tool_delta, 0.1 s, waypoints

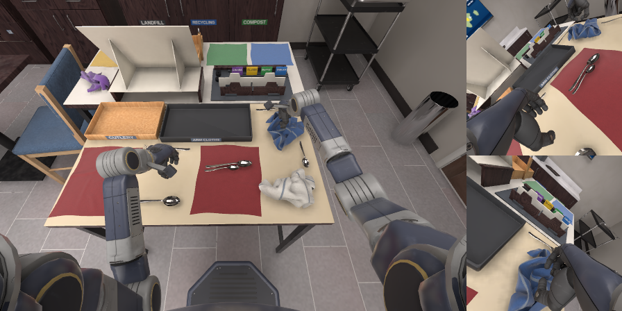R 198 619 581, -1 100 0, 0 0 100, 10, tips 18 29 106, 18 65 107, 6 43 74, -10 41 66, -21 39 59. L -212 594 344, 0 100 0, -25 0 -97, 41, tips 14 -19 124, 21 -75 125, 4 -75 125, -13 -75 122, -28 -77 110. Base. Head 0 56. Camera 706, 0 83 56, 100 0 0

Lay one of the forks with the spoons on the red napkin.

R483513501499500500501t500499501i500501500m500500501r500500500l500500501 L500500500500500500499t500500500m500501500r500500500l500502500 B500499500 E497499
